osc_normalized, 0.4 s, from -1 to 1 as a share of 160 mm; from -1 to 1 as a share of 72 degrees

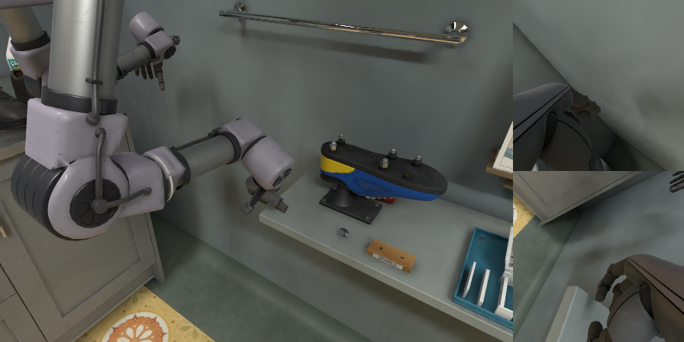R 300 -224 818, 44 -23 -87, 30 95 -10, 14, tips 16 26 108, 23 66 109, 5 44 74, -11 40 66, -27 37 59. L 475 382 953, 10 3 -99, -43 -90 -7, 96, tips 15 12 123, 26 -105 124, 5 -106 125, -16 -106 122, -40 -102 103. Base. Camera -222 -573 1320, 66 51 -54, 61 -80 -1

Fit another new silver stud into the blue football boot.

[0.035, -0.320, 0.023, -0.066, 0.075, -0.396, 0.70, 0.000, 0.000, 0.000, -0.001, 0.007, 0.003, 0.000, 0.000, 0.000, 0.000, 0.000, 0.000, 0.000, 0.000, 0.000, 0.000, 0.000, 0.000, 0.000, 0.000, 0.000, -1.00, 0.000, 0.000, 0.000, 0.000, 0.000, 0.000, 0.000, 0.000, 0.000, 0.000, 0.000, 0.000, 0.000, 0.000, 0.000, 0.000, 0.000, 0.000]
